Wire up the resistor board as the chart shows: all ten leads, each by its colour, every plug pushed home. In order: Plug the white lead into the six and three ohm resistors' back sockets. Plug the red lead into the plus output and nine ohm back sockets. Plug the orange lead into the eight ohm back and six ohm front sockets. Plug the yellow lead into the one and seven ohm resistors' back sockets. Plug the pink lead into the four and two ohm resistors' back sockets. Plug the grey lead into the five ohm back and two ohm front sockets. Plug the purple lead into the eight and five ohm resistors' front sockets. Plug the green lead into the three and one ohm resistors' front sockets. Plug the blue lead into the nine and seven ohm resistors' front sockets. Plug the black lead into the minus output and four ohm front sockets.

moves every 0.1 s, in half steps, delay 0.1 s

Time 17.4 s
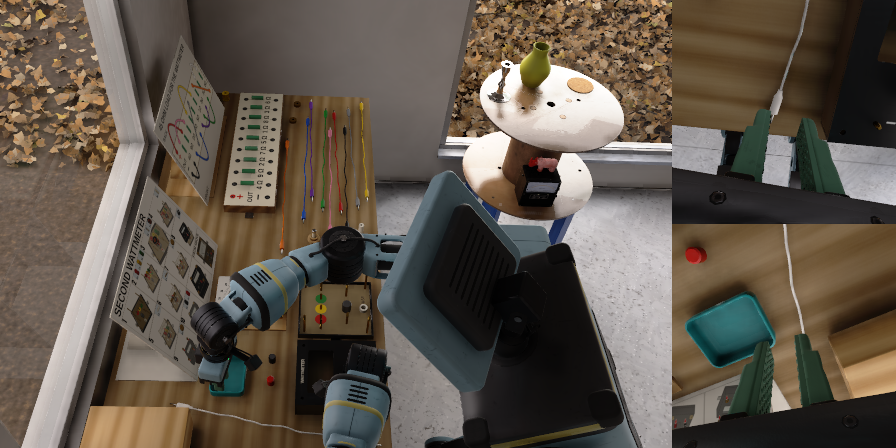C547 R450823433500600500482500402019e512766479 L525823415501600500511500599023e515754339

R485494520502500520500 L566436500498506474500
R476512521505500534500 L581444500497508459500
R469530514509500547500 L557478501498508452500
R463540499510502557500 L517520498498508452500
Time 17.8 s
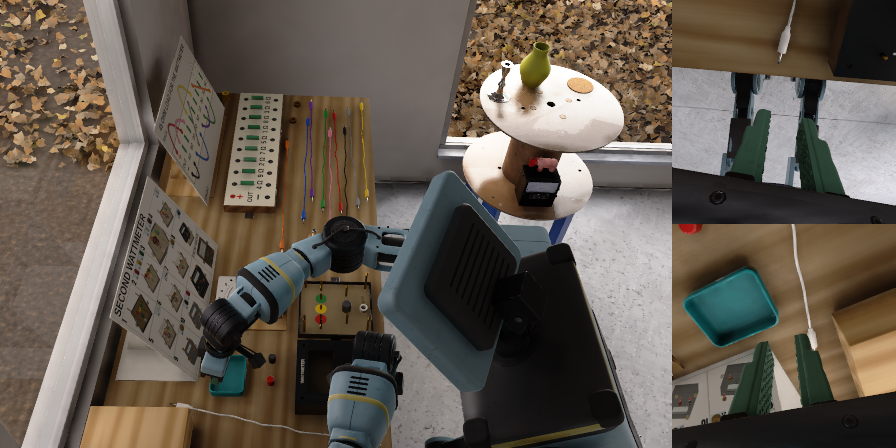C547 R446823437482598504482500402019e513765486 L539810415522598498515498599023e515751339

R464546485512500561500 L479558495498508458500
R465544478512500561500 L456582498498506463500
R468546478509500555500 L448598498498504472500
R466548480506500547500 L448602495499504479500
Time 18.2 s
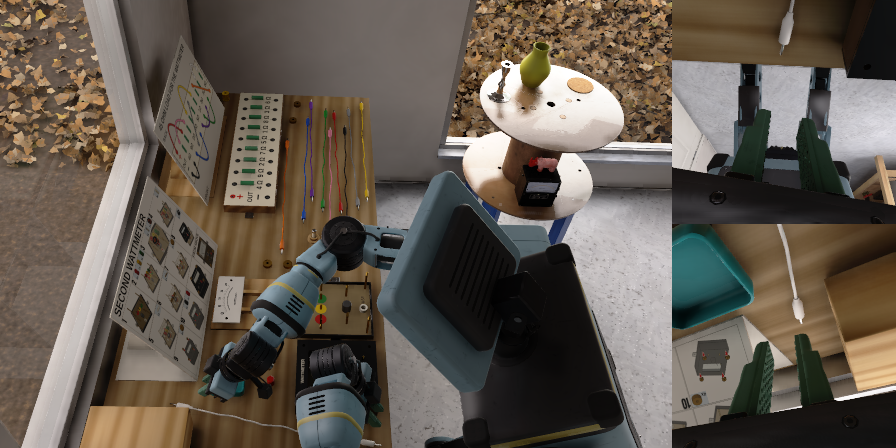C547 R439833434442580512481501402019e514769490 L534824414550586495519495598023e514766340

R471546484504500533500 L463590496499502487500
R478540491504500518500 L483570497500502494500
R487522498503500509500 L494538500
R497506500 L499510501500500500500
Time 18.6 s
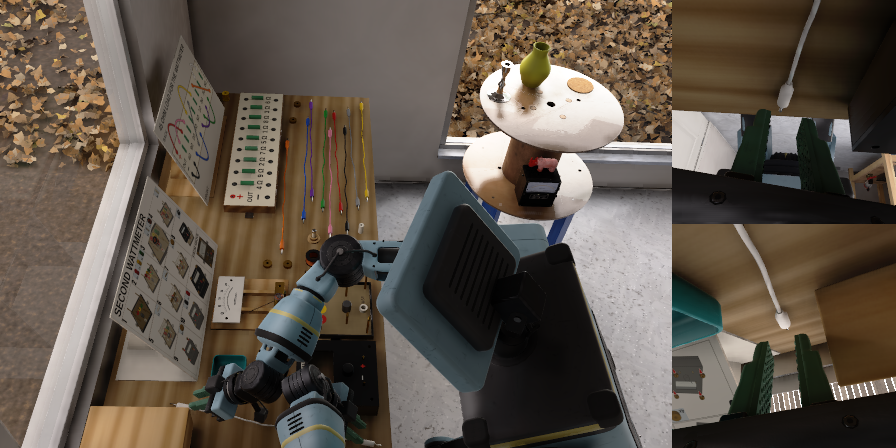C547 R433842432426566514481500402019e514777484 L527841414558582493520494598023e515780343

L500500500
hold
R497504500 L501502499
R489516503 L507514499
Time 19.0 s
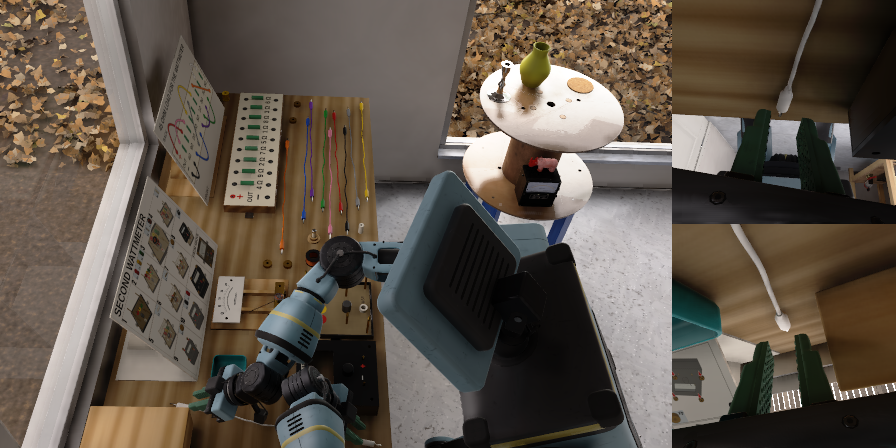C547 R433842432426566514481500402019e514778484 L527841414558581493520494598023e515781344

R479528504 L513528499500498503500
R474534505 L517534498
R476530504 L517532498500498500500
R484522504 L513524499
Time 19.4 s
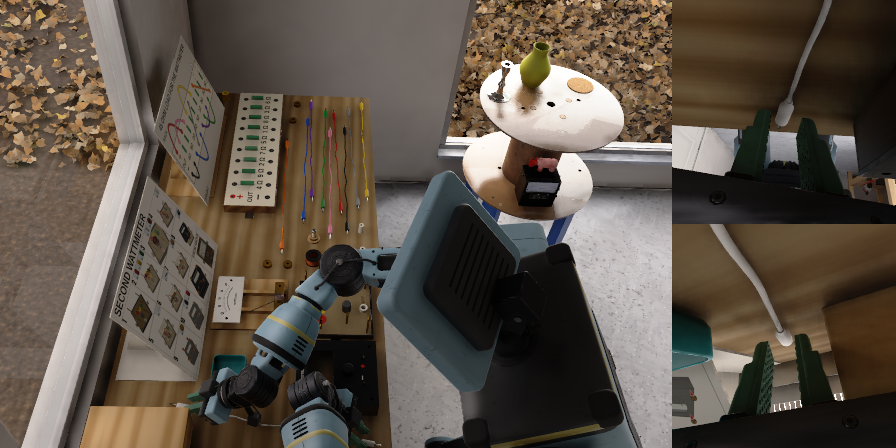C547 R429848432426566514481500402019e514781481 L530847413557582494519494598023e515783343

R493512501 L506514500
R497504500
L500502500
R500502500
hold
R500502500500500500481 L500500500500500500477
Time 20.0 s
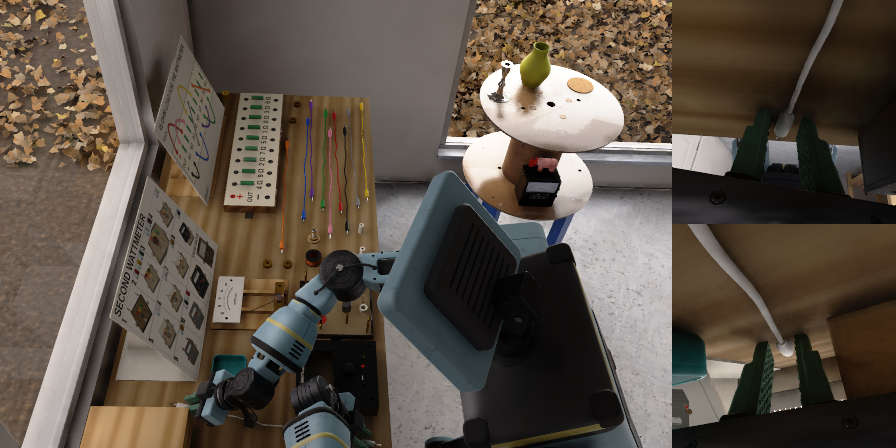C547 R427850433426566514481500402019e514783478 L531850413557582494519494598023e516785343

hold
hold
hold
R499498499 L499496499
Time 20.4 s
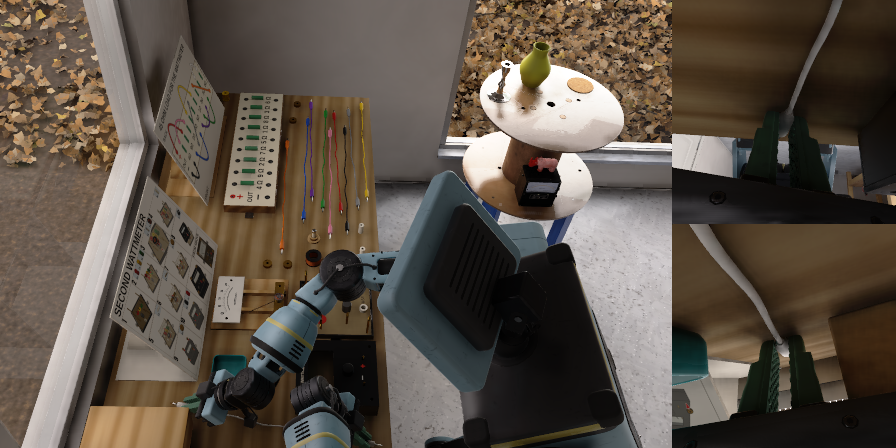C547 R427850433426565515481501402010e514783479 L531850413557582494519494598010e516785343

R499470499 L500468500
R500434500497500500500 L499434501
R504398504494506500500 L493402501501500504500e490436487
R508384511487512498500 L486386500501500510500
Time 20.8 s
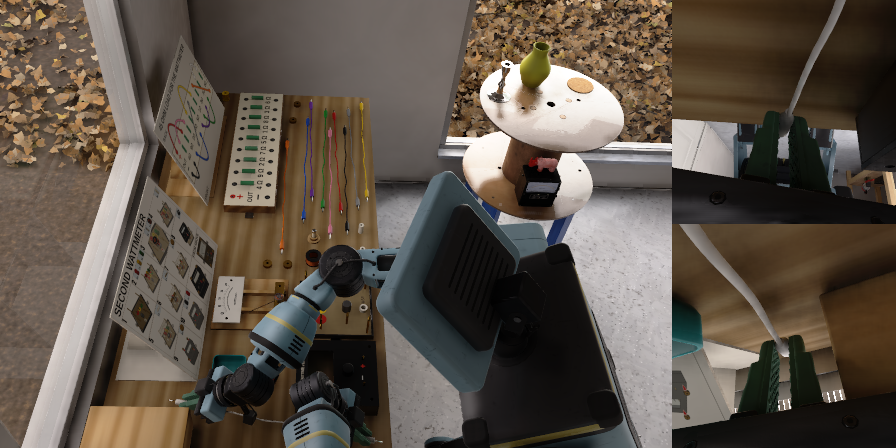C547 R427844433426566514481500402010e514779481 L531843413557582494519494598010e515781342

R515390522473526498500 L467394501502500520500
R522414532460538499500 L452418502505498528500
R523442536455544499500 L443446502505498534500
R523460536453546498500 L442464500505500537500
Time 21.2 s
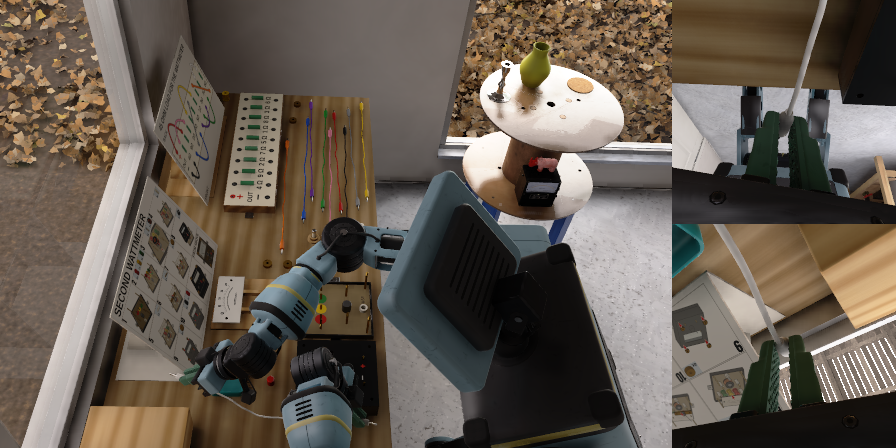C547 R430822437429569514464482408010e514769490 L525822413545589497519494598010e514766339

R525476534453546498500 L442478500504500535500
R523484533455544499500 L441486502505498534500
R522488534455546499500 L441492502506498535500
R523492533453546498500 L441494502506500535500
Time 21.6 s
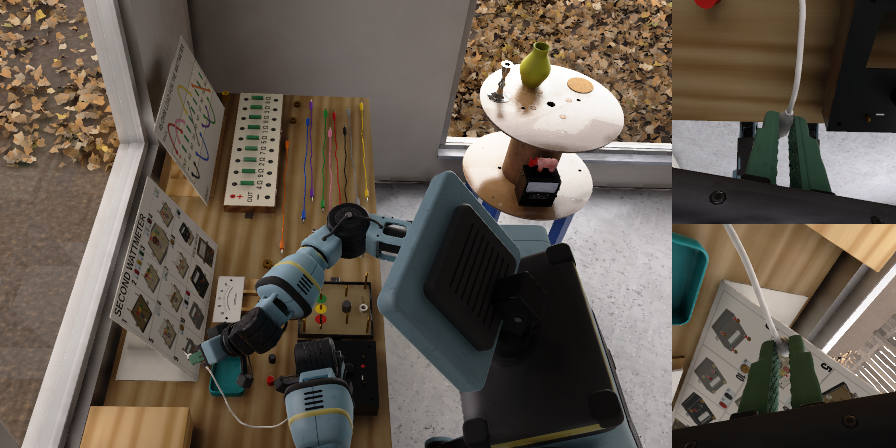C547 R436815444434574513437455437010e517769500 L512816414520598500519496598010e514757337

R525496534453546498500 L441496499505500537500
R523496536452544499500 L442498500505498537500
R525500534452544499500 L441502502505498534500
R523502533453544498500 L441504502505498534500
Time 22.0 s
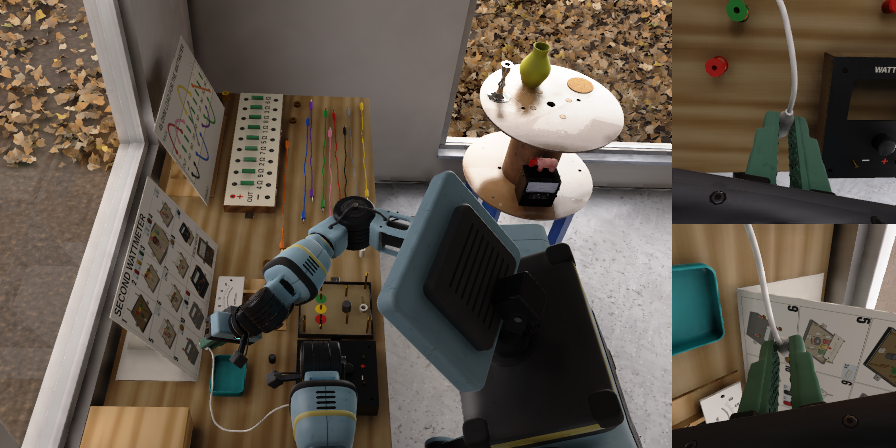C547 R441814451438578509422441480010e520772509 L499815414493600505520497598010e515753335

R522504532455544499500 L442502500505500537500
R523504533455546499500 L442502500505500537500e501488496
R523504533453546498500 L442504500506498535500
R521504533453544498500 L442504500505498534500
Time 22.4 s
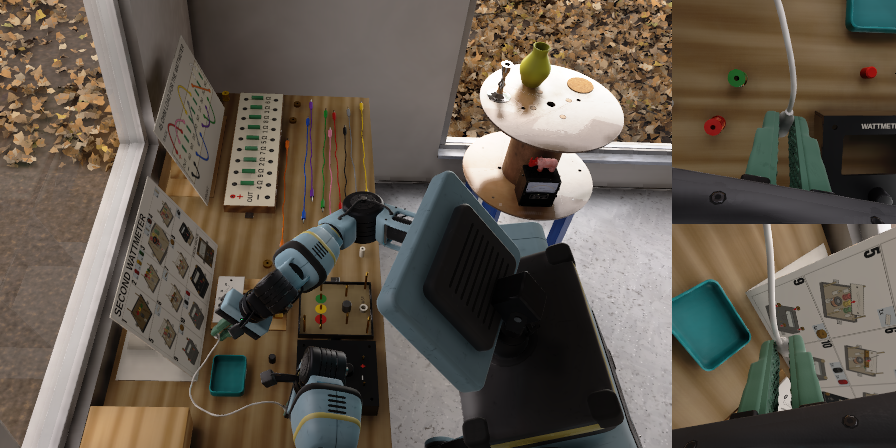C547 R446814458440580502423442527010e526778518 L486816414468594509520498598010e516752334

R521506533453544498500 L442506500505498534500
R522506532453546498500 L442506500505500537500
R523508533453546498500 L443506499505500537500
R522508534452544499500 L442504500505498537500
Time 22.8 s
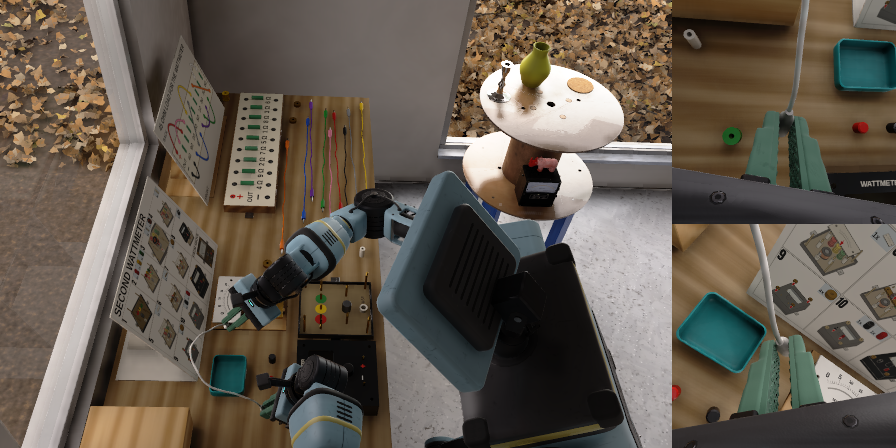C547 R451815465440580494439460569010e533783526 L474817415445583512519499598010e516754333

R521508533453544500500e543514539 L443504502506498535500e497518506
R519506532456544498500 L446504502505500534500e497518506
R516506526463536499500 L455502499504500530500
R512506519473526498500 L469504499504500521500
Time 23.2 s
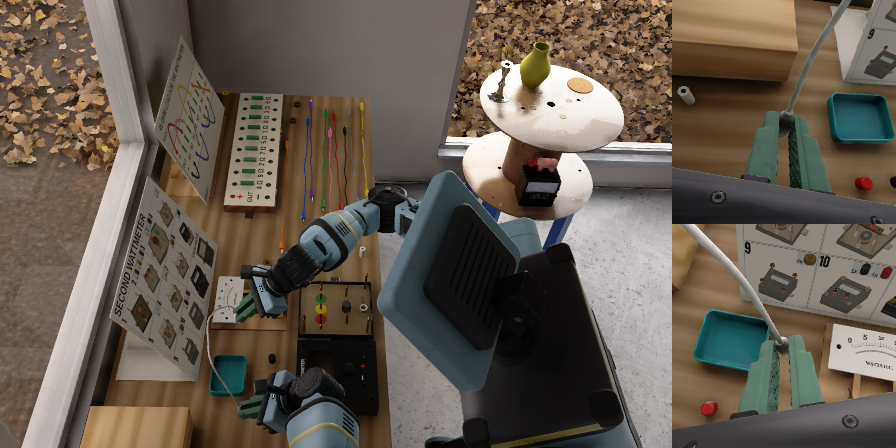C547 R456817472437577488467488594010e542786534 L462818415426565515519500598010e515758334

R507502510486514500500 L484502501
L494500500500500503500
hold
hold
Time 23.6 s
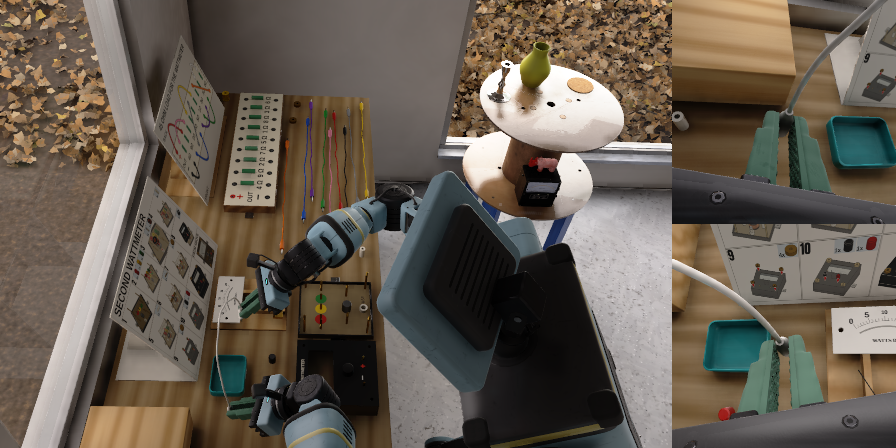C547 R457817475436575487480500598010e546788537 L458818415420557516519500598010e515760334

hold
B500499500
B500497500
B500495500
L500500500 B500494500
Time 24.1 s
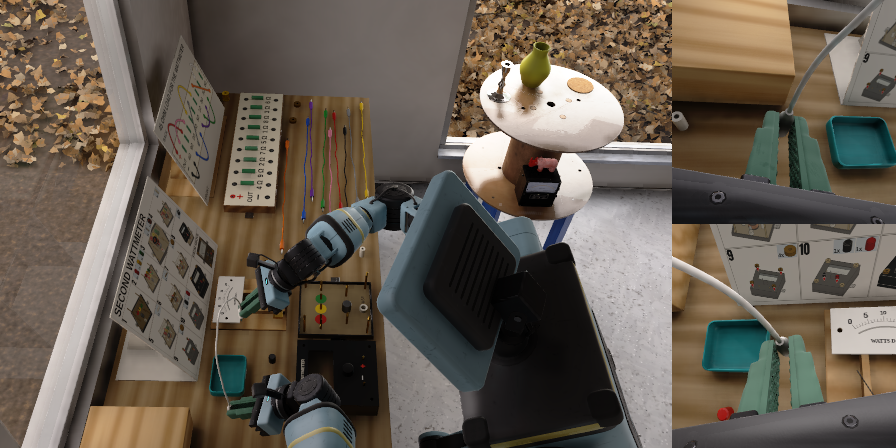C547 R457817476436576487479500598010e546788537 L458818416420557516519500598010e515760335

B500492500
B500491500
B500489499
B500488499
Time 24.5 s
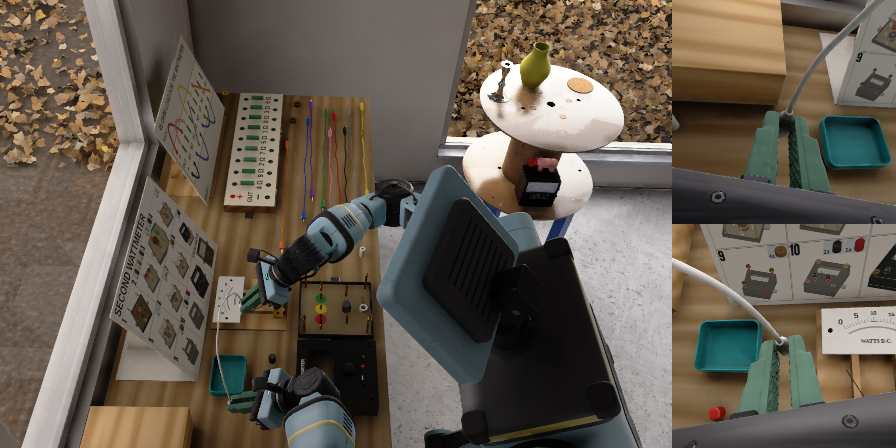C547 R457817479436575487479500598010e546788541 L458818419420557516519500598010e515760338

B500487500
B500485500
B500483499
B499482499
